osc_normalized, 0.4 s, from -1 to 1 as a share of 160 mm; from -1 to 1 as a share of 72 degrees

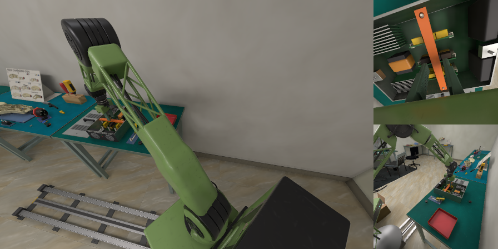R 926 126 92, 1 0 -100, -65 76 0, 33. Camera 5 142 693, 57 -47 -67, -63 -78 0

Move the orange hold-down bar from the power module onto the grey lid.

[0.005, 0.001, -0.118, 0.000, 0.000, 0.000, 0.37]
